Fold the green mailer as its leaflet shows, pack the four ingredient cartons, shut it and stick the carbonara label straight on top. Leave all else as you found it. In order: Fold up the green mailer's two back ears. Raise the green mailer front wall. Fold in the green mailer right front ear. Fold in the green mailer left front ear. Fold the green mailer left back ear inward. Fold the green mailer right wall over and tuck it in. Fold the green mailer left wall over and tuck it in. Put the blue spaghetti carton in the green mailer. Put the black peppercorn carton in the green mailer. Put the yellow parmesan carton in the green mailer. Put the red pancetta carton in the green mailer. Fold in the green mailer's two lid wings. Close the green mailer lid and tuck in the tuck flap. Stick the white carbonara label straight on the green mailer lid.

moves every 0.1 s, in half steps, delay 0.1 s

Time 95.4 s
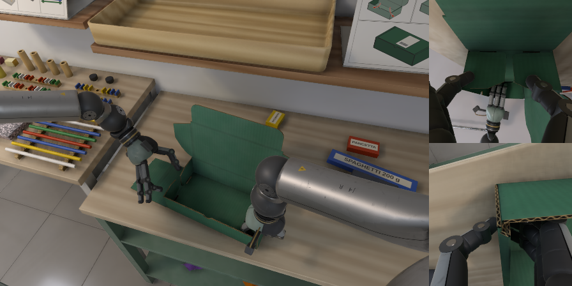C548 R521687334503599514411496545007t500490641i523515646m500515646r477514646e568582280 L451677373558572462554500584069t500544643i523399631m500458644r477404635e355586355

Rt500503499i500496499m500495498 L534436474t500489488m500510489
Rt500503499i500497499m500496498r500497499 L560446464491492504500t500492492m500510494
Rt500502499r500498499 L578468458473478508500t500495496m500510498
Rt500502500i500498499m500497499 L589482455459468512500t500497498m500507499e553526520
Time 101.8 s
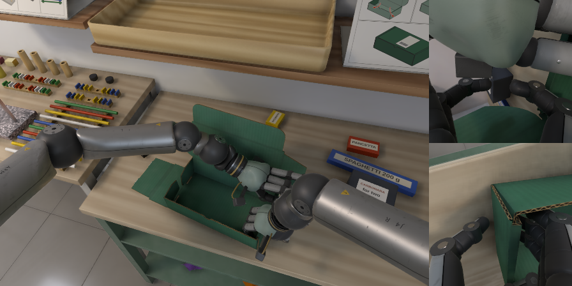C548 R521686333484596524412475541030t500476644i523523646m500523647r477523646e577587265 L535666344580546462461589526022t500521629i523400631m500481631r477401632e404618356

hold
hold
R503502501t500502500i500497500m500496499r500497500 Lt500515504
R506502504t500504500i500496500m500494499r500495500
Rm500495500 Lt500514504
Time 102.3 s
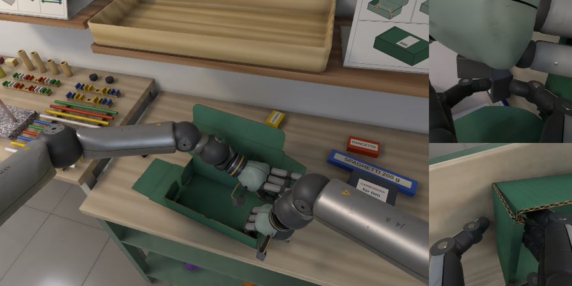C548 R521687334484596524412475541028t500476644i523522646m500522646r477522646e577587265 L535666344580546462461589526022t500521629i523400631m500481631r477401632e404618356

Rt500504500i500496500m500496500r500495500
Rt500504500i500496500m500496500r500495500
Ri500496500m500495500 L497532499
Rt500504500i500496500m500501500r500495500 L497524499
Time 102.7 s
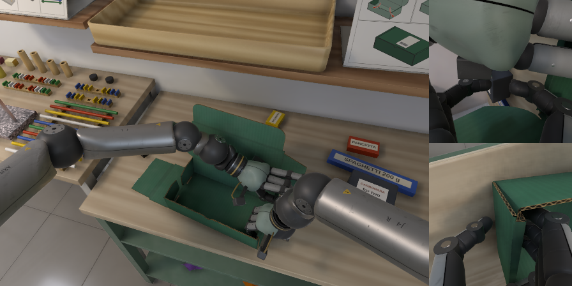C548 R522687334484596524412475541018t500481644i523518646m500517647r477516647e577587265 L535666344580546462461589526021t500520628i523399631m500481631r477401632e404618356

Rt500504501i500501500m500501500r500501500 L497514499
Rr500501500 L497506499e496506500
Rt500504501 L496502500t500513503
R499500498t500505500
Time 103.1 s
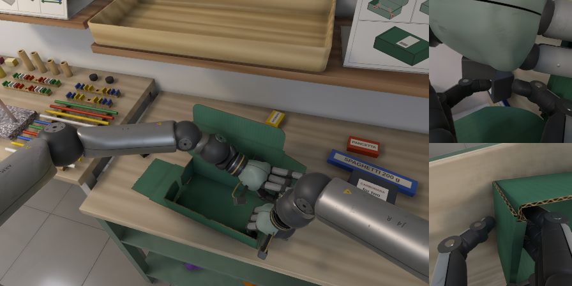C548 R522687334483596524412475541016t500484645i523519647m500518647r477518647e577587265 L535665344580546462462589525026t500525630i523399631m500481631r477401632e403617356

Rt500506500 Lt500508502
Rt500506500 L494508501t500506502
Rt500501500 Lt500504501
Rt500509495i500494498m500494498r500493497 Lt500503501
Rt500517490i500489496m500489496r500488495 Lt500501501
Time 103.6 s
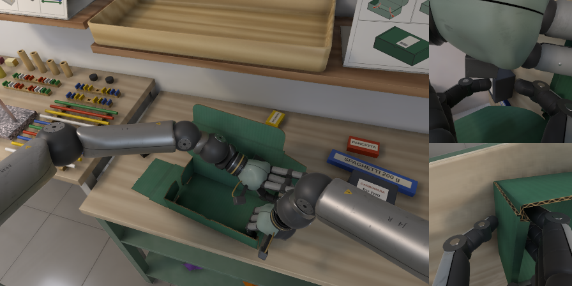C548 R522687334483596524412475541013t500488646i523520647m500519647r477518647e577587265 L535665344581545461463589525028t500527631i523399631m500481631r477401632e403617356

Rt500524486i500486495m500485495r500484494 Lt500501501
Rt500522487r500486495 Lt500501500
Ri500491497m500490496 Lt500501500
Rm500491497r500490497 Lt500501500
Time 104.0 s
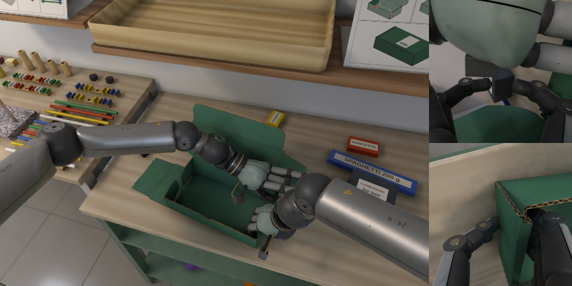C548 R522687334484596524412475541004t500492643i523514645m500514645r477513645e577587265 L535665344581545461462589525025t500524630i523399631m500481631r477401632e403617356

L497506497t500499500
hold
Rt500518490i500492498m500492497r500491497 L497506497
Rt500515493i500494499m500494498r500493498 L498512496
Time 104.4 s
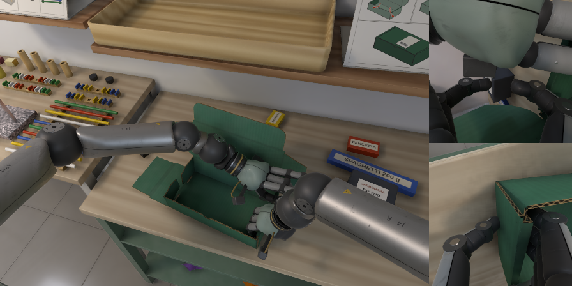C548 R522687334484596524412475541004t500492643i523515645m500514645r477513645e577587265 L535665344581545461462589525023t500522630i523399631m500481631r477401632e402617356

Rt500512494i500496499m500495498r500495498 L498520496
Rt500510495i500497499m500496499r500496499 L498528496t500501500
Rt500509496m500497499r500497499 L498532496t500503501
Ri500498499m500498499r500498499 Lt500506502
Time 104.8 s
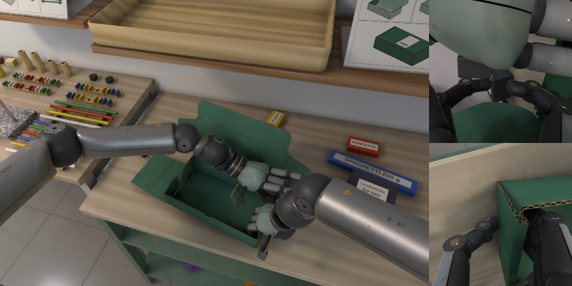C548 R522687334484596524412475541005t500491644i523515646m500514645r477513646e577587265 L535667344581545462463589525017t500516627i523399631m500481631r477401632e403618356

Rt500508497r500498500 L497526497t500509504
Ri500499500m500499500r500499500 Lt500511504
Rt500508497 Lt500512505
Lt500514505
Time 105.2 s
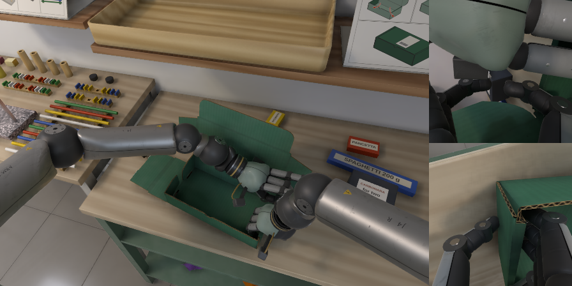C548 R522687334484596524412475541006t500491644i523515646m500514646r477513646e577587265 L535667344581545462462589526014t500513626i523399631m500481631r477401632e403618356

Rt500505498 Lt500516506
Rt500502499i500499500m500499500r500499500 Lt500517506
Rt500499500i500500499m500500499r500501500 Lt500517505
Ri500501500m500501500 Lt500517505
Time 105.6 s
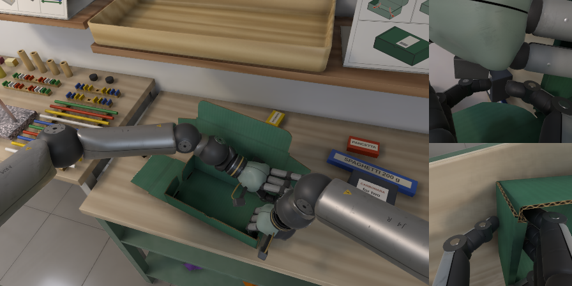C548 R522687334484596524412475541007t500490645i523516646m500515646r477514646e577587265 L535667344581545462462589526016t500515627i523399631m500481631r477401632e403618356

Rt500499500r500501500 Lt500518505
Ri500502500m500502500r500502500
Rt500497499i500503500m500504500r500503500 Lt500517505
Rt500491499i500507500m500507500r500507500
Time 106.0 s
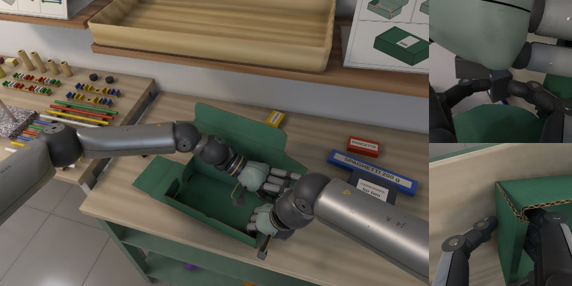C548 R522687334484596524412475541010t500488645i523517646m500516646r477515646e577587265 L535666344580546462462589526020t500519627i523399631m500481631r477401632e403617356

Rt500485499i500509500m500509500r500509500
Rt500489500r500506500
Ri500503501m500503501
Rm500500501
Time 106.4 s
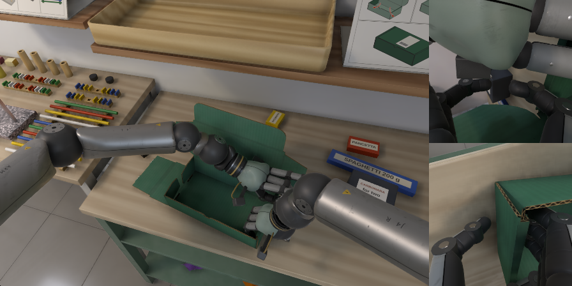C548 R522687334484596524412475541030t500477644i523525646m500524646r477523646e577587265 L535666344580546462462589526021t500520627i523399631m500481631r477401632e403617356

Rt500499501i500498501m500498501
Rm500498500
Ri500498500
Lt500514505
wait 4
L501522497t500513505
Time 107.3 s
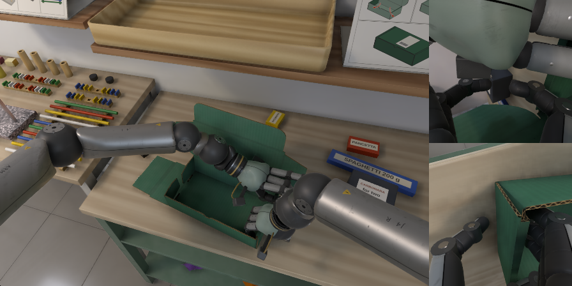C548 R522687334484596524412475541030t500475645i523523647m500523647r477523646e577587265 L535666344580546462462589526021t500520628i523399630m500481631r477401632e403617356

L500512496
L504496494t500512504
L506478493t500511503m500499500
L490454498498500496500t500512501m500495500
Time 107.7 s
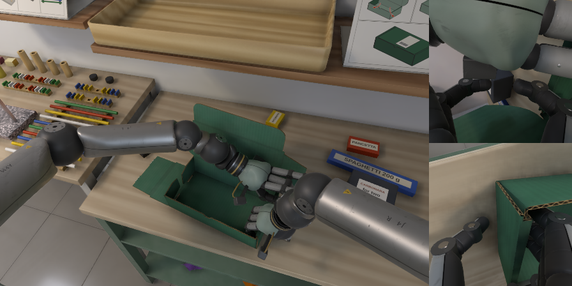C548 R522687334483596524412475541030t500475645i523523647m500523647r477523646e577587265 L536665344580546462461589525028t500527631i523399630m500481631r477401632e404617356

L468436508500500500500t500507499m500492500
R497496497500500500500 L436450523505500511500t500502499m500490500
R495494498 L414474533508500518500t500498498e449440519
R493476499496504500500 L405490537510500522500t500497498e445442514
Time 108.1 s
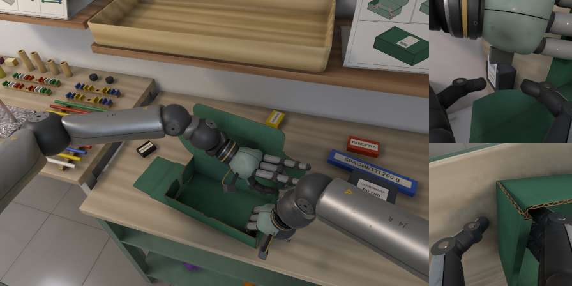C548 R522687334483596524412474541030t500475645i523523647m500523647r477523646e577587264 L527655347578551463457586527044t500535631i523399630m500473631r477401632e397611359

R491454500490506498500 L405496537511502524500
R492428501484504490500 L403498538512502525500
R491414504481504482500t500502500i500498500m500498500r500499500e459430556 L405502539512500525500
R479424521484502483500t500506500i500494500m500495500r500496500 L406506540513500523500
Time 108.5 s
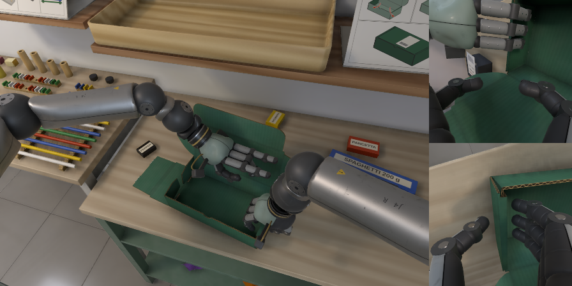C548 R521675334488598516413482545030t500475645i523523647m500523647r477523646e575581268 L506655356567567468442575534044t500532629i523399630m500470631r477401632e385599361

R464444541487500491500m500495500 L406508540511500524500
R449480556489500494500t500506500i500494500m500495500r500496500 L406512540511500524500
R443514563491502495500m500496500r500496501 L409514541511500524500e473462495
R457552546491500495500t500503499i500498499m500499499r500499500 L409514541512500525500e480460494
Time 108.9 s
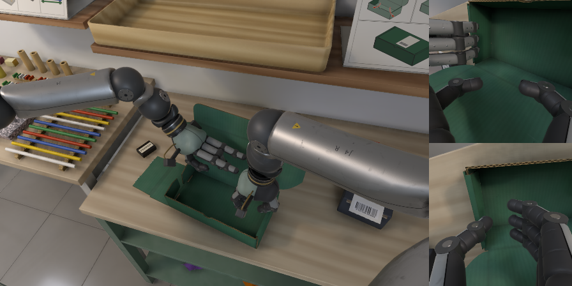C548 R513666344495600507412493547019t500481645i523517647m500518647r477519646e563571283 L485657365555579474431561539044t500532629i523398630m500470631r477401632e376591360

R476578524494500496500t500506498i500496499m500497499r500497499 L409512541512500525500e480464494
R492582506495500498500t500501500i500499500m500499500r500498500 L410512539512500525500e480474494
R500564500497500497500t500499500 L412510538511500524500e486472493
R501548497 L410514539511500524500
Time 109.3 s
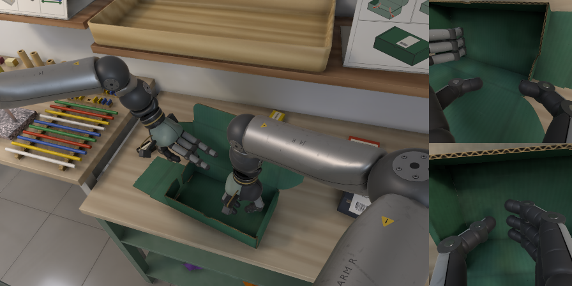C548 R508682349498600501412498548013t500484644i523515646m500516646r477517646e553578296 L465660375540590481421544543044t500532629i523398630m500470631r477401632e369584359

R499534498i500501500 L413514540511500524500
R499532498 L413522540511500524500
R499528498 L418534537511500524500
R501524497t500500501 L432554533513500523500
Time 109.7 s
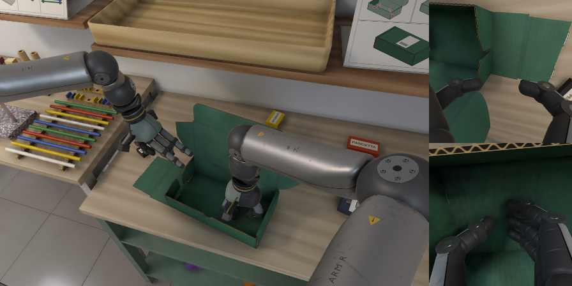C548 R508688349499600501412499548015t500482644i523515646m500516646r477516647e552583299 L445665384524596488415526546044t500532629i523398630m500470631r477401632e365580357

Rt500499501 L448576530510500522500
Rt500502500i500499500m500499500r500498500 L459590525507500516500e517528508
Rt500505499i500497499m500497499r500496499 L466592522505500511500e510532507
Rt500507498m500496499 L474574516
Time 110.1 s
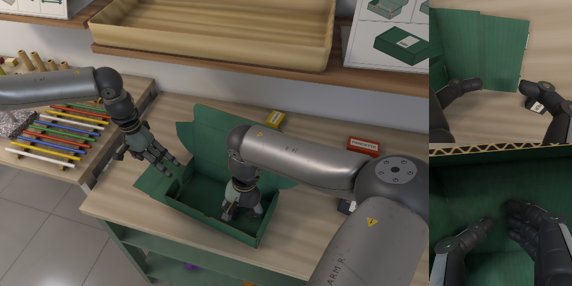C548 R508688349499600501412499548015t500482644i523515646m500515646r477516646e551583299 L432684390509599495413511548044t500532629i523398630m500470631r477401632e367585358

Ri500497499r500496499 L481552511
L490526507
hold
hold
